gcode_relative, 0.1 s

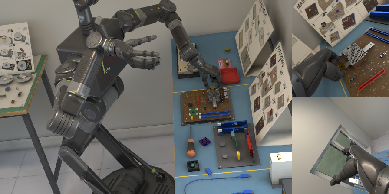R 455 -266 652, 87 49 1, 49 -87 -5, 96, tips 15 -12 123, 21 106 124, 4 106 125, -13 107 122, -28 104 102. L 404 333 47, 0 -2 -100, -97 -25 0, 16, tips 15 -25 124, 16 -69 125, 6 -43 72, -10 -40 62, -21 -39 57. Base. Camera 1125 -1438 1435, -43 68 -59, 89 43 -16

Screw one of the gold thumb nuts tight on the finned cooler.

T2 G91 G1 X-0.4 Y0.7 Z0.2 A-0.1 B0.4 C11.7 S16.2
